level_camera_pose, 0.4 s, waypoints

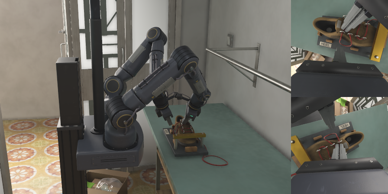R 208 631 1597, -29 85 45, 17 -41 89, 3. L 131 638 1593, 34 88 34, 27 25 -93, 0. Base. Camera 1535, 0 30 95, 100 0 0
R552658649471585545517459589003 L533660648534588534527525407000 B500500500

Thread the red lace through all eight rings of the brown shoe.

R552658649471585545517459589000
